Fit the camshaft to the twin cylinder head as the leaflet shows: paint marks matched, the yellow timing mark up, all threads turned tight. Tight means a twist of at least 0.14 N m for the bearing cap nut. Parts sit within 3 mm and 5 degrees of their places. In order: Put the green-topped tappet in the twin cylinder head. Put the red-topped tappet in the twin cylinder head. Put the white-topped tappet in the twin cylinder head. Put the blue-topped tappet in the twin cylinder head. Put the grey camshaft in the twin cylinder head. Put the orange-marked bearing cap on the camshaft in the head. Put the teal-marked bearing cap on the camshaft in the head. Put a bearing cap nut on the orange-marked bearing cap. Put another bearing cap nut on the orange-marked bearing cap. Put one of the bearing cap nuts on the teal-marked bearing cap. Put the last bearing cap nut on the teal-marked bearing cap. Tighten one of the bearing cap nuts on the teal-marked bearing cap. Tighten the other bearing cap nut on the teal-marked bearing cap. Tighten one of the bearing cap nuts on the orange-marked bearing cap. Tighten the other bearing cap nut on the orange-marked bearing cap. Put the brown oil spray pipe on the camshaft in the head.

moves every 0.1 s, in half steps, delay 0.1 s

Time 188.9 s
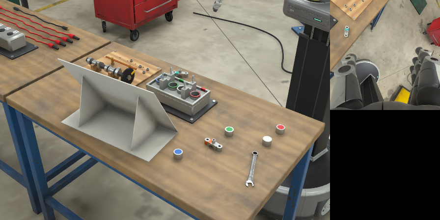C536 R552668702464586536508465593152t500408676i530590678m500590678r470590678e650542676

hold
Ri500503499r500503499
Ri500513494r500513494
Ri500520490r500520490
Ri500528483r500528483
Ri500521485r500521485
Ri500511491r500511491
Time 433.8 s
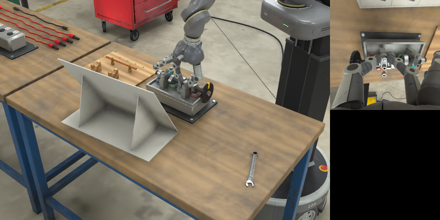C536 R515718600488599510424485563014t500477676i530624657m500514679r470624657e571569623

Rt500519493i500493506m500475487r500493506
Rt500520492i500492506m500471484r500493506
Ri500492506m500470484r500492506
Ri500492506r500492506
Ri500492505r500492506
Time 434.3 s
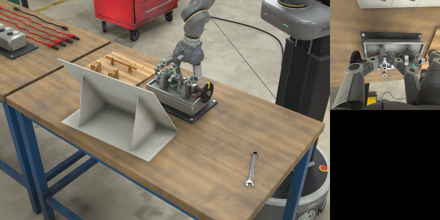C536 R515718600489599509424485563007t500483674i530614665m500513677r470616664e571569623

Ri500492505r500492505
Ri500492505r500492505
R500500500501502503500i500492505r500492505
R500500500501506503500i500492504m500469483r500492505
R500500500500512500500i500492504r500493504
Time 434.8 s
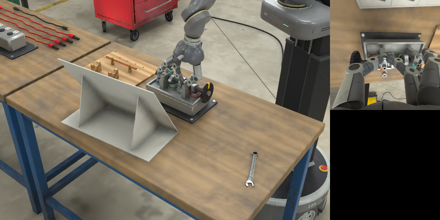C536 R515718600488599510425485564007t500483674i530602673m500513677r470604672e572569623

R500500500500518500500
R500500500500520500500
R500500500500522500500
R500500500502524501500
R500500500502524501500
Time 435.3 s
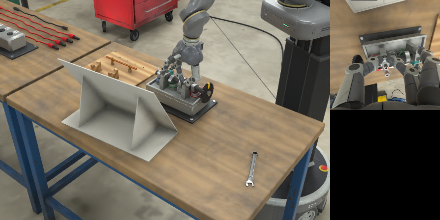C536 R515718600491599511437485577007t500483674i530596676m500513677r470598675e572570621

R500500500500522500500
R500500500500520500500i500499500m500470484r500498500
R500500500500518500500
R500500500500512500500r500498501e498502499
R500500500502508501500
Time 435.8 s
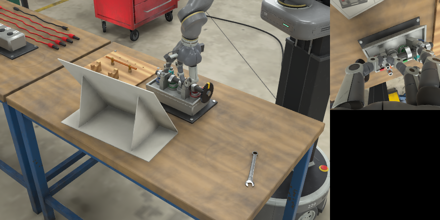C536 R515718600493599513452485587007t500483674i530594676m500514678r470596675e572571619

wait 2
Rt500512495m500477488r500499500
Rt500504499m500492497
Rt500499500m500501500r500501500
Rt500498500m500502500
Rt500497500m500502500
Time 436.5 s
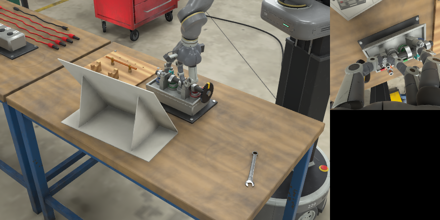C536 R515718600493599514454484588011t500482675i530594676m500516678r470596676e572571618

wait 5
Rt500498500m500502500
Rt500497500
Rt500498500
Ri500511494m500503500r500510494
Rt500500501i500517491r500519488
Ri500522487r500520487
Rt500499501i500517489r500516489
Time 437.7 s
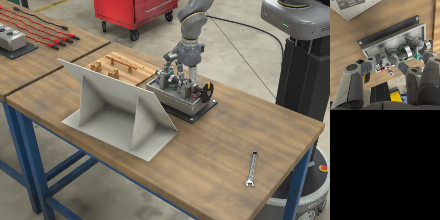C536 R515718600493599514455484588020t500477675i530603672m500520678r470605671e572571618

Ri500512491m500501500r500511491
Ri500508494r500507494
R501490503498496499500i500505496
R504472506496492498500
R510466513494484498500t500502500m500496499
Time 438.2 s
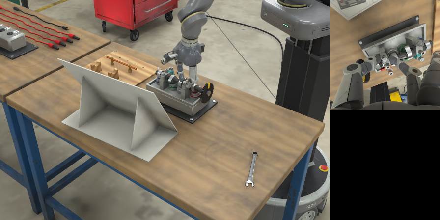C536 R515717600493599514453485587022t500476676i530624658m500522678r470623658e573570619

R516474520493476495500t500505499i500499501m500492498r500496503
R517484522492470494500t500501499i500502498m500497499r500501500
R516488524490466492500t500500501i500503497m500502500
R516494524490468492500t500499501m500504501
R515506521490472492500i500504496r500501499
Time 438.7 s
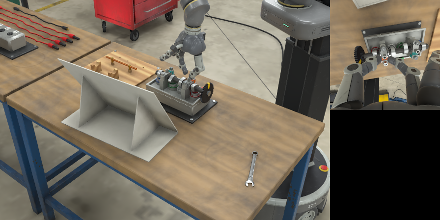C536 R519711605495600505433493574016t500479675i530622660m500518677r470623658e574563631

R512520514494480493500
R506534507498490495500
R508530497
R516514487
R525502497
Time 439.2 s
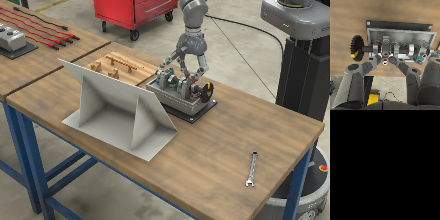C536 R522717608500600500422500562019t500478676i530622660m500520678r470624657e569565637

R531498519
R517500537500500500500m500496499
R488502545m500491498e487500531
R462500523e477510523
R457500489m500499500
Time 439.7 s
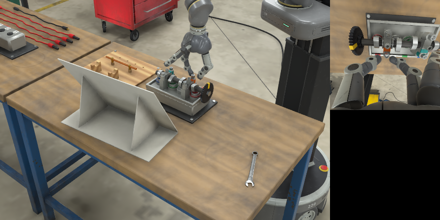C536 R525717613499600500422499562020t500478676i530622660m500521678r470624657e569563640

R479500463t500502499
R512500455t500506498
R539500479
R542498513
R518500536
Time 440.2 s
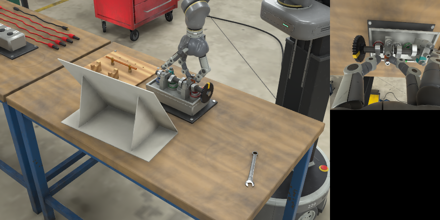C536 R524717608499600500422499562022t500477676i530622660m500522679r470624657e569564636

R486502544m500492498
R460500523m500495498
R460500488m500498499
R480500464m500499500
R511500457m500501501
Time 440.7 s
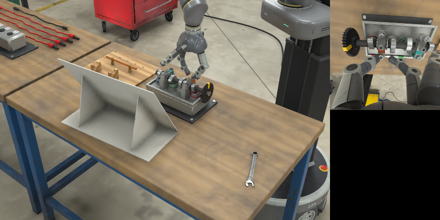C536 R521717613500600500422500562024t500473677i530622660m500519678r470624657e567565640

R539500479t500504499
R542498513t500501500
R518500536m500497499
R486502544m500491497
R460500523
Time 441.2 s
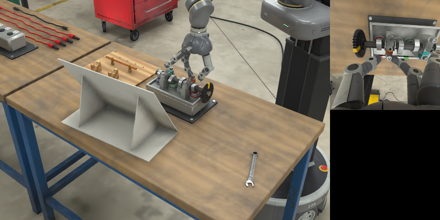C536 R526717611499600500422499562023t500478676i530622660m500524679r470624657e570563638

R460500488m500499500
R480500464
R511500457t500506498
R539500479
R542498513
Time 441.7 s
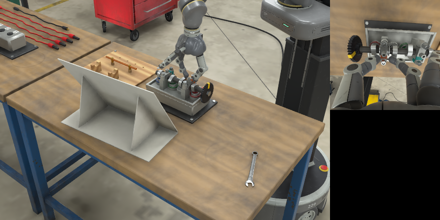C536 R522717608500600500422500562020t500476676i530622660m500520678r470624657e568565636

R518500536t500501500
R486502544m500492497e485502531
R461500521m500495498
R460500488m500499499
R479500463
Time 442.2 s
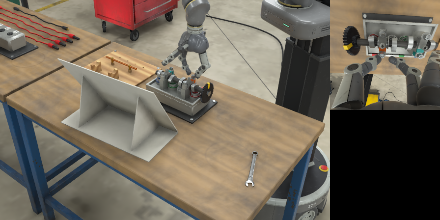C536 R523717614500600500422500562021t500476676i530622660m500520678r470624657e568564640

R509500456m500500501
R539502479
R542498513
R520500536m500498499
R486502544m500492497
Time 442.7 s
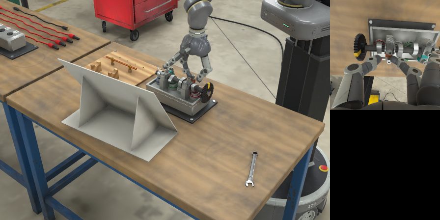C536 R525717609499600500422499562026t500478676i530622660m500527680r470624657e570564637

R460500523m500495498
R460500488m500499500
R480500464t500502499
R511500457t500506498
R539502479t500504499
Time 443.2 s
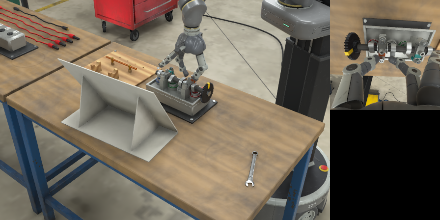C536 R520717610500600500422500562022t500475677i530622660m500520678r470624657e567565638

R540498512t500501500
R520500536
R486502544m500492498
R460500523m500494498
R460500488m500498499
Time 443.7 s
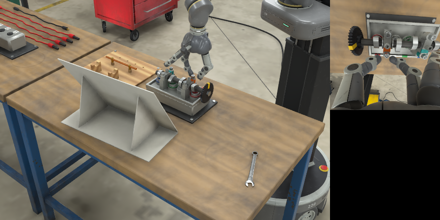C536 R525717614499600500422499562020t500478676i530622660m500521678r470624657e569563639

R480500464
R511500457t500506498m500501500e506502481
R539502479
R542498513
R520500534m500498500
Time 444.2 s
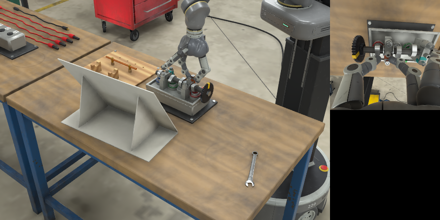C536 R524717608499600500422499562021t500477676i530622660m500522678r470624657e569565637

R486502544m500492498
R460500523t500500501
R460500488
R479500463t500502500m500500501
R509500456t500506498
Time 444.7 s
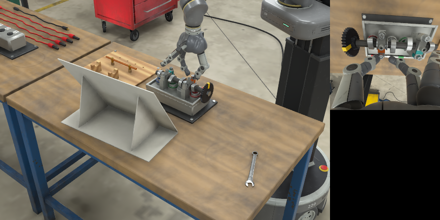C536 R521717613500600500422500562024t500473677i530622660m500520678r470624657e567565640

R540502477
R542498513
R520500536m500498499
R486504544t500500501m500492497
R460500523t500499500m500495498
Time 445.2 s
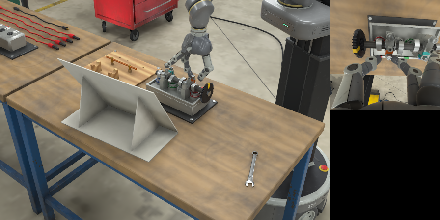C536 R526717611499600500422499562023t500478676i530622660m500524680r470624657e570563638

R460500488
R480500464t500502499m500500501
R511500457t500506498
R539500479
R542498513t500502500
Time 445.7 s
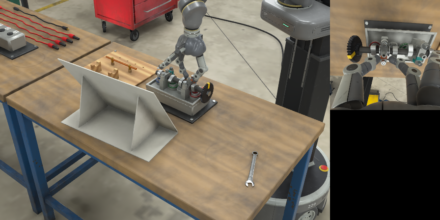C536 R522718608500600500422500562021t500476676i530622660m500520679r470624657e568566636

R520502536m500498499
R486504544m500492497
R469500533m500494498
R481500514m500499500
hold
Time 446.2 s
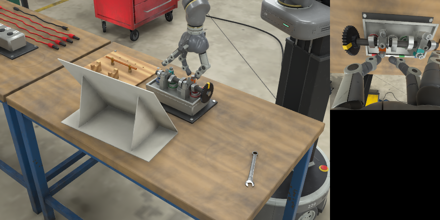C536 R523718615500600500422500562020t500477676i530622659m500520678r470624657e568564640

hold
hold
R482500482t500503499e490508498
R473500465t500504499
R492500456
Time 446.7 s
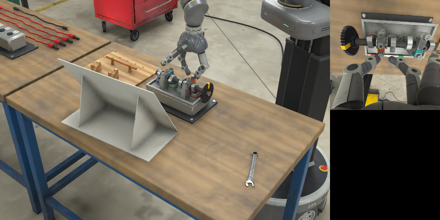C536 R522718614500600500422500562022t500474677i530622660m500520678r470624657e567565640

R526502463t500507498
R544500494t500503499
R535498525t500500499
R502504542t500499500m500496499
R469502537m500493498
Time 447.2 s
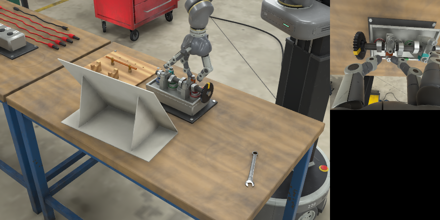C536 R526717610499600500422499562023t500479675i530622659m500526680r470624657e570564637

R459500505m500497499
R468500474m500499500
R493498458
R528502464t500506499
R544500494t500503500
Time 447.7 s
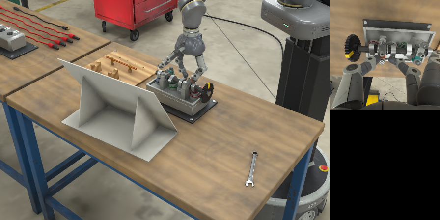C536 R521718609500600500422500562021t500476676i530622659m500520678r470624657e567566638

R534498527t500501500
R502504542
R471504538m500493498
R458500507m500497499
R468500474m500499500
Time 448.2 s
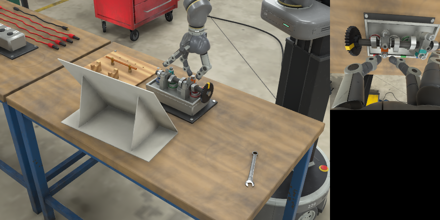C536 R523718614499600500422499562019t500478676i530622659m500520678r470624657e568564640

R492498458m500501500
R526502463t500506498m500501500
R544500494t500503499
R535498525t500501500
R502504542m500496499
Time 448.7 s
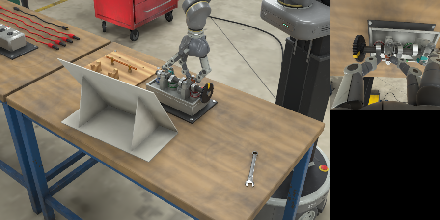C536 R525717608499600500422499562023t500478676i530622659m500524679r470624657e570564636

R471504538t500499500m500492498e479506530
R459500505m500497499
R468500474m500499500
R494498456t500504499
R528500464t500506499
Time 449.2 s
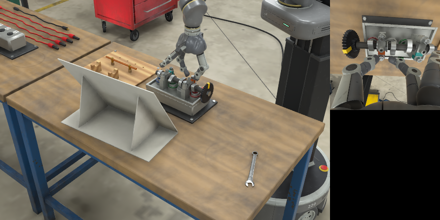C536 R521718612500600500422500562023t500473677i530622659m500519678r470624657e566566639

R543498496
R534500527t500501500m500499500
R503504540m500495499
R472502536m500492498
R458500507
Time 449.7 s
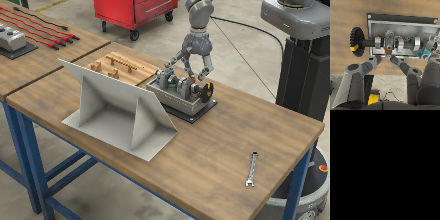C536 R526718612499600500422499562021t500478676i530622659m500522679r470624657e569564639

R465500475m500499500
R482500471
R501500481t500507498m500501500
R511500489t500505499
R509500493t500503499
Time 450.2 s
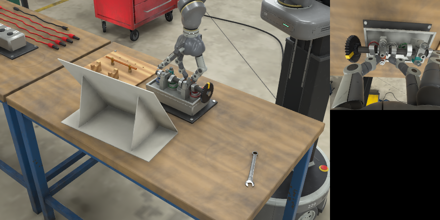C536 R520718609500600500422500562019t500477676i530622659m500519678r470624657e567566638

Rt500501500
Rt500499500
hold
hold
R504500502502490505500t500497500m500502500
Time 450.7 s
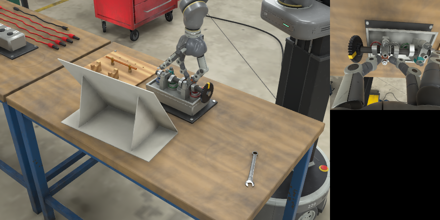C536 R521718609499600500422499562018t500479676i530622659m500520678r470624657e567566637

R507502505505480509500
R508500506506478511500t500498500
R507500505508478512500
R506500507508478512500
R506502507507480509500
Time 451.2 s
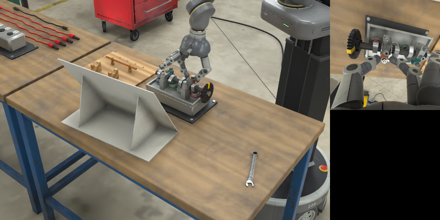C536 R523718610491600504413490549023t500476676i530622659m500522678r470624657e572564633

R505502504504488506500
hold
hold
Rt500504500i500503497m500496500
Rt500505500m500495500
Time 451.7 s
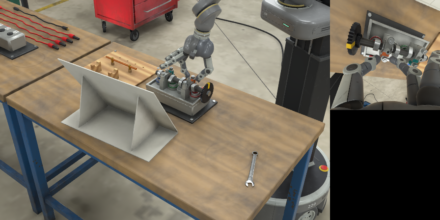C536 R523718611486599506409485539023t500476676i530622659m500522678r470624657e575563630

Rm500495500
Rt500499500i500503497m500495500
Rt500499500m500495500
Rm500495500
Rt500504499m500495498
Rt500512496i500501499m500485493r500495504
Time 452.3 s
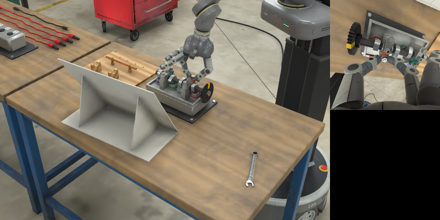C536 R523718611486599506409485540014t500478676i530621661m500515679r470624657e575563630

Rt500519492i500497502m500474486r500493506
Rt500520491i500494505m500471484r500492506
Rt500519492i500493505m500470484r500492506
Rt500516493i500495503r500492506
Ri500496503r500492505
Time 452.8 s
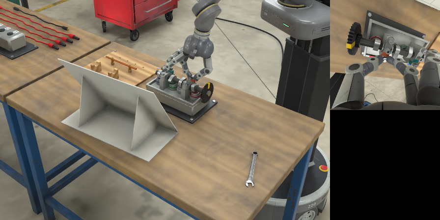C536 R523718611486599506409485540007t500483674i530612667m500513677r470615664e574563630

Ri500493504r500492505
Rr500492505
Ri500497502r500492505
R500500500500504500500i500495502r500492504
R500500500500510500500r500491504
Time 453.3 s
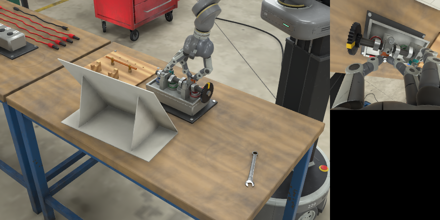C536 R523718611486599506410485540007t500483674i530605672m500513677r470603672e574563630

R500500500500518500500
R500500500502524501500i500495502m500469484r500496502
R500500500502528501500i500495502
R500500500499530502500
R500500500499530502500
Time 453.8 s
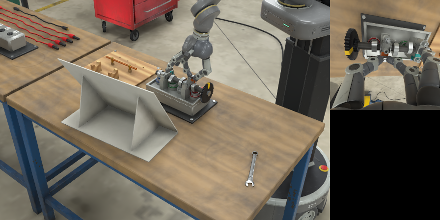C536 R523718611488599509420485558007t500483674i530596675m500513678r470595676e575564627

R500500500500528500500e501504492
R500500500500528500500
R500500500500530500500
R500500500502530501500
R500500500502530501500
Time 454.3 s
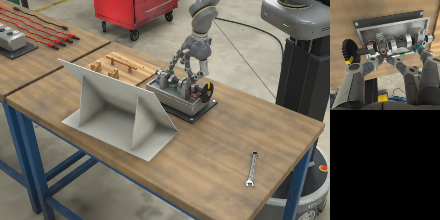C536 R523718611491599512439485578007t500483674i530595676m500513678r470595676e576565624

R500500500500526500500
R501500503500522500500
R501502503500516500500
R504502502500510500500
hold
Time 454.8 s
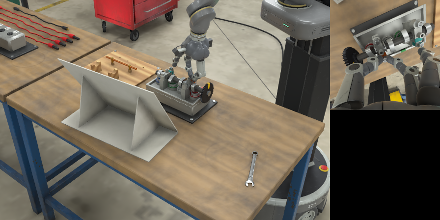C536 R523718610493599513456485589007t500483674i530595676m500514678r470595676e576566622

hold
R500500500500500500500
hold
R502500501t500515494m500468482
hold
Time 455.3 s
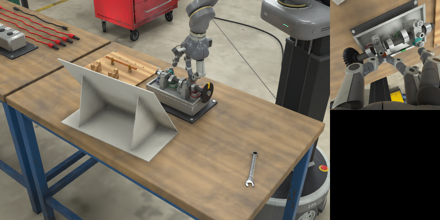C536 R523718610493599512456486589007t500483674i530595676m500513678r470595676e576566622

R500500500500500500500
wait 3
Rt500514495m500469483
Rt500507498m500484493
Rt500499500m500500501
Rt500498500m500502500
Rt500497500m500502499
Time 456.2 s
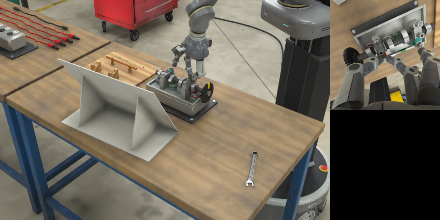C536 R523718610493599512456486589008t500483674i530595676m500514679r470595676e576566623

Rm500501499
Rt500498500
Rt500498500
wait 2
R500500500t500497500m500502499
Rt500497500m500502500
Rt500497500
Rt500499500
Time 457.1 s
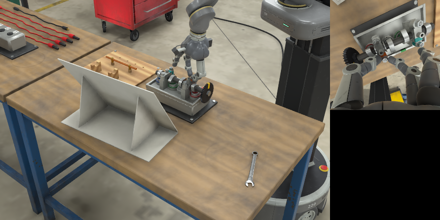C536 R523718610493599512456486589018t500477674i530595676m500518678r470595676e576566622

R500500500500498500500t500500501i500514493m500503500r500514493
R504502502502488501500i500517491m500503500r500520489
R506502502502478501500t500500502i500517490
R504500502502472501500i500515489r500515490
R499500502500470500500t500499501i500512491r500511492
R499500502500470500500i500509493r500508493
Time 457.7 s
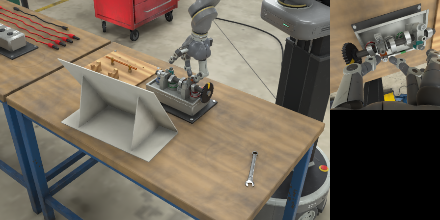C536 R523718611491599513444485581021t500477676i530615665m500521678r470616664e577565623

R502500501500472500500i500505496r500504496
R502500501500472500500r500503497
R500500500500476500500
R500500500500486500500i500501499
Rr500505496
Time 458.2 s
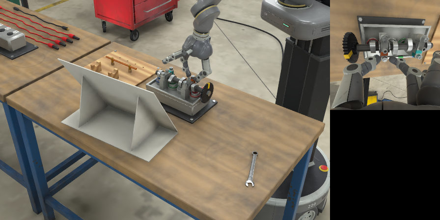C536 R523718611488599510424484563022t500476676i530624658m500521678r470621660e576564626

hold
Rr500503497
Rt500505500m500495500
hold
Rt500505500m500495500
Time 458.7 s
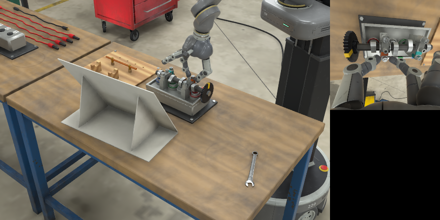C536 R524718611488599510423484561020t500477676i530624657m500521678r470625657e576564626

Rt500499500m500495500
Rt500499500m500495500
Rt500506498i500499501m500493497r500499501
Rt500515495i500494505m500483492r500493506
R500500500t500522491i500493506m500473486
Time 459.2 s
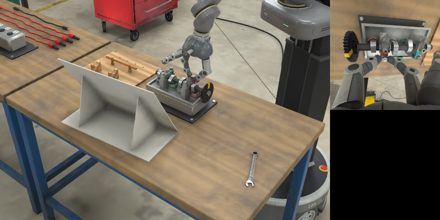C536 R523718611488599510423485562014t500478676i530624657m500515679r470625657e576564626

Rt500522490i500492506m500471484r500492506
Rt500520491i500492506m500470484r500492506
Rt500517493i500492506m500469484r500492506
Ri500492505r500492505
Ri500492505r500492505
